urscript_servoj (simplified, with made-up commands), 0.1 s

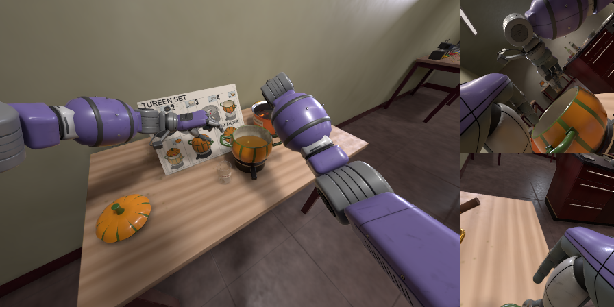R joints 90 5 -34 61 -6 -110 102, 679 -174 165, 26 5 -97, 12 -99 -2, 13, tips 15 27 124, 15 68 126, 7 43 74, -10 40 66. L joints 120 43 -120 72 20 41 55, 631 106 174, 35 -54 -76, -13 78 -61, 29, tips 15 -16 124, 15 -78 126, 6 -43 73, -10 -41 66. Torso joints 419. Base. Head 5 43. Camera 174 7 506, 73 7 -68, 9 -100 0
right: servoj([1.5628, 0.0798, -0.5963, 1.0631, -0.1079, -1.9222, 1.7782])
right: rq_move(220)
right: set_thumb([0.015, 0.027, 0.124])
right: set_index([0.015, 0.068, 0.126])
right: set_middle([0.007, 0.043, 0.074])
right: set_ring([-0.010, 0.040, 0.066])
left: servoj([2.0985, 0.7489, -2.0917, 1.2569, 0.3431, 0.7213, 0.9594])
left: rq_move(177)
left: set_thumb([0.015, -0.016, 0.124])
left: set_index([0.015, -0.078, 0.126])
left: set_middle([0.006, -0.043, 0.073])
left: set_ring([-0.010, -0.041, 0.066])
set_torso([0.419])
set_base([0.000, 0.000, 0.0000])
set_head([0.0887, 0.7422])

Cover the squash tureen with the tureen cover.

right: servoj([1.5184, 0.1310, -0.5839, 1.1855, -0.1166, -1.9289, 1.7855])
right: set_index([0.015, 0.067, 0.126])
right: set_middle([0.006, 0.044, 0.074])
left: servoj([2.1487, 0.8154, -2.0994, 1.3744, 0.3355, 0.6493, 0.9726])
left: rq_move(170)
left: set_thumb([0.015, -0.014, 0.124])
left: set_index([0.015, -0.079, 0.126])
left: set_middle([0.006, -0.044, 0.074])
left: set_ring([-0.010, -0.041, 0.065])
